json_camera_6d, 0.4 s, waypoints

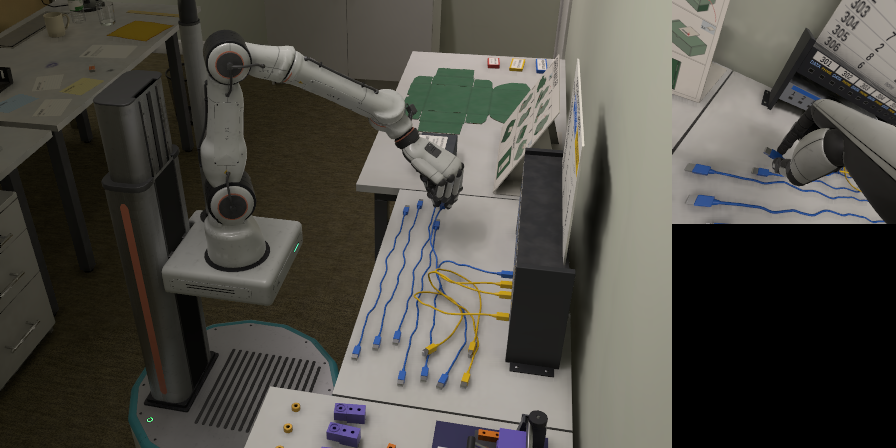R 277 -57 1992, 11 80 59, 87 21 -44, 0, tips 21 51 176, 23 80 178, 9 64 89, -14 60 80, -31 60 72. Base. Camera 1144, -3 -83 -55
{"arm": {"position": [0.277, -0.057, 1.992], "rotation": [0.479, -0.565, 0.673, 0.871, 0.210, -0.444], "gripper": 0.000, "thumb": [0.021, 0.051, 0.176], "index": [0.023, 0.080, 0.178], "middle": [0.009, 0.064, 0.089], "ring": [-0.014, 0.060, 0.080], "little": [-0.031, 0.060, 0.072]}, "base": [0.000, 0.000, 0.000]}

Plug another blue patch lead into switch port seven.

{"arm": {"position": [0.235, -0.065, 1.938], "rotation": [0.759, -0.462, 0.458, 0.635, 0.375, -0.675], "gripper": 0.000, "thumb": [0.023, 0.069, 0.170], "index": [0.026, 0.062, 0.171], "middle": [0.009, 0.064, 0.088], "ring": [-0.015, 0.060, 0.080], "little": [-0.031, 0.060, 0.072]}, "base": [0.000, 0.000, 0.000]}
